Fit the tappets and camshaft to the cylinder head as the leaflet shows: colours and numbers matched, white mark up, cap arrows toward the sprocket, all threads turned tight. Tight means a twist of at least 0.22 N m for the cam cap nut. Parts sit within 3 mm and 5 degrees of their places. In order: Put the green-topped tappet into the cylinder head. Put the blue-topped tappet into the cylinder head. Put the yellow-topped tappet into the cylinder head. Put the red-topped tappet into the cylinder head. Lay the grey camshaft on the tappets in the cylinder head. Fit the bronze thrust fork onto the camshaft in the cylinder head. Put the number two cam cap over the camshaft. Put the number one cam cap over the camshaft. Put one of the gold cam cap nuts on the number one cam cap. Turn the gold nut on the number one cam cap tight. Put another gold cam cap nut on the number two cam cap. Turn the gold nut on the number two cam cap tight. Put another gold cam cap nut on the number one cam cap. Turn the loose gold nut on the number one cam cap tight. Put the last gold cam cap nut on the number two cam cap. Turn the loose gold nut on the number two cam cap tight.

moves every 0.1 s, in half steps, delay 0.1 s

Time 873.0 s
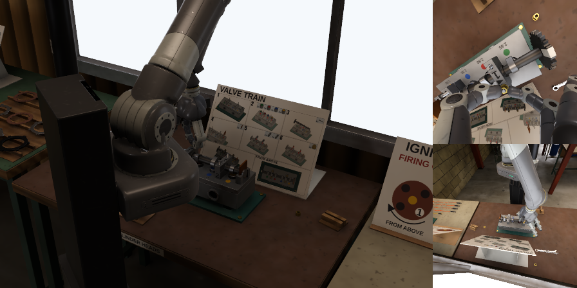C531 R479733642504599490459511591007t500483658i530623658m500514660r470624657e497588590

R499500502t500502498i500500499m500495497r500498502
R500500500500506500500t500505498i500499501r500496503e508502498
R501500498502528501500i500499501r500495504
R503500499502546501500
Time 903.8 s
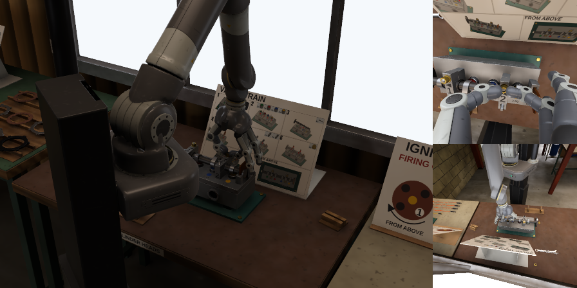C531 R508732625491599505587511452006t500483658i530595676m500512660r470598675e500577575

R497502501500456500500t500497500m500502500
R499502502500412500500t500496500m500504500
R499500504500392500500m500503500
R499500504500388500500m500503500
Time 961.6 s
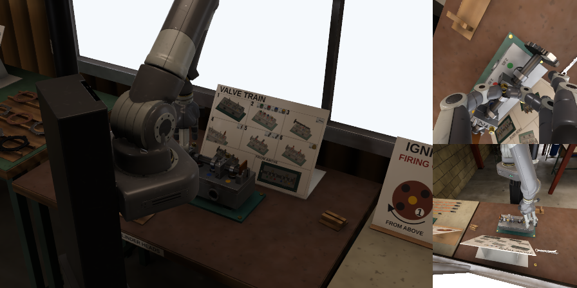C531 R473731631500600500515500599006t500483658i530596676m500512660r470594676e491578583

R502500501500594500500i500499500
R501500498502594501500m500491495r500499500
R501500498500586500500
R500500500500554500500
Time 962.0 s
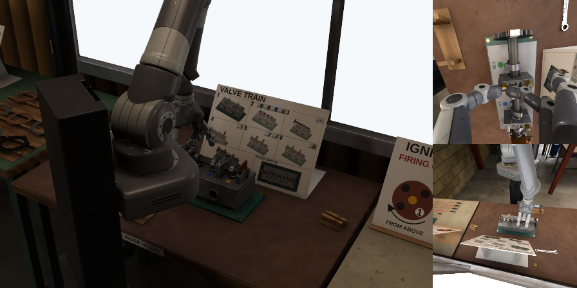C531 R473731631500600500581500559006t500483658i530595676m500512660r470594676e484576584

hold
hold
hold
R500500500500500500500t500503499m500495498
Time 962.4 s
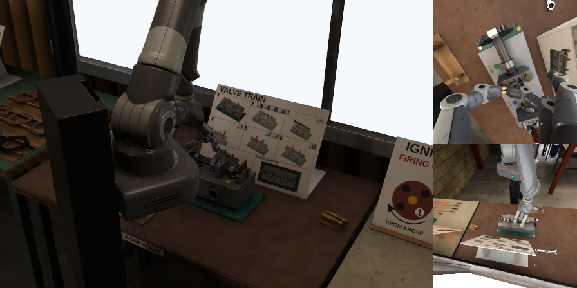C531 R473731631500600500585500552006t500483658i530595676m500512660r470594676e483576584

R500500500501496498500t500499500m500499500
R500502500506464492500t500498500m500502500
R498504499512426486500t500497500m500503500
R497502498517408485500t500496500m500505500
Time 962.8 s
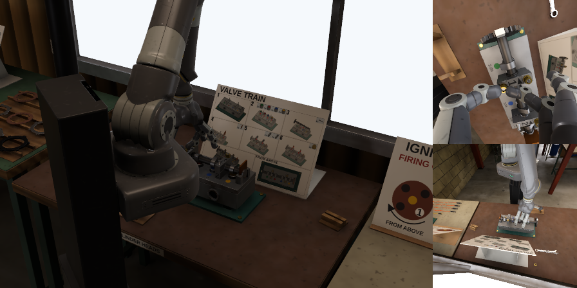C531 R473731631504600505567493574009t500481658i530595676m500513660r470594676e479574584

R499500497520406489500
R499500497513410495500t500497500e515492486
R499500497504418498500t500501500i500514493m500502500r500513493
R503500499500442500500t500501500i500520489m500502500r500517491
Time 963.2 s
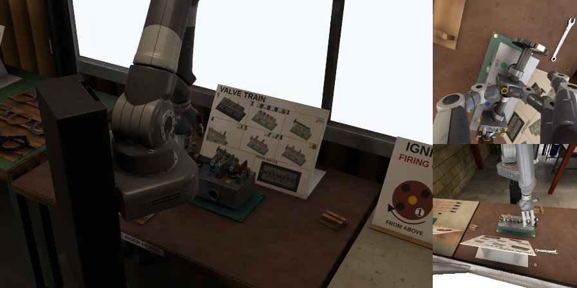C531 R472731631501598517504483598015t500478658i530597675m500516660r470597675e482573581

R502500501500476500500i500523486r500521488
R498500499500496500500t500501500i500515489r500517488
Ri500510492r500512491
Ri500505496r500508493
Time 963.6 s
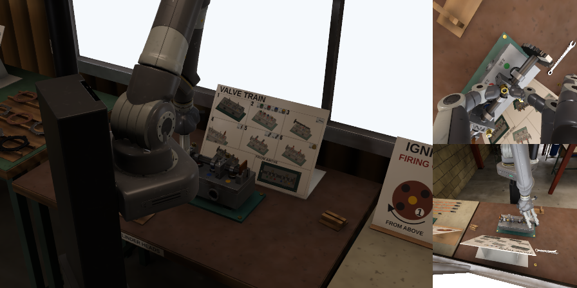C531 R472731631499598517493482598015t500479658i530619662m500518660r470621660e486573580

Ri500503497r500505496
Ri500505496
R500500500
hold
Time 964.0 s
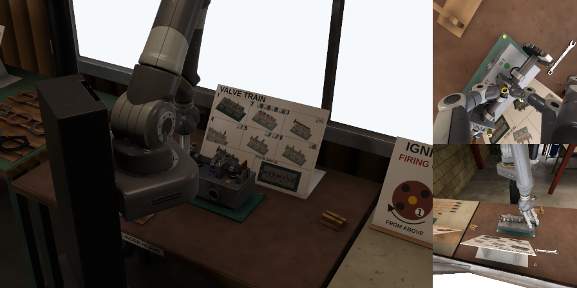C531 R473731631499598517494483598015t500480658i530624658m500518660r470624657e486573580

hold
hold
Rt500501500m500499500
R500500500500508500500t500505500m500495500
R499500502500514500500
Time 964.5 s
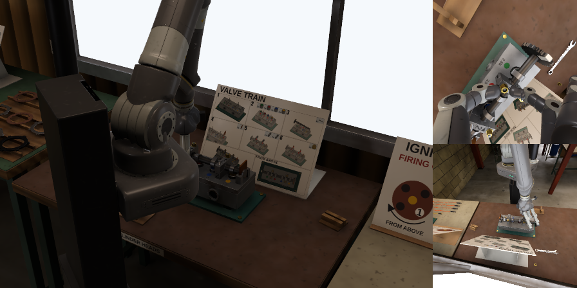C531 R473731631499598517495483598014t500480658i530624657m500518660r470624657e485573580

R499500502500506500500t500505500m500495500
R501498503500498500500t500499499m500495500
Rt500501498m500498499
R501500503500502500500t500504497i500496503m500495497r500496504
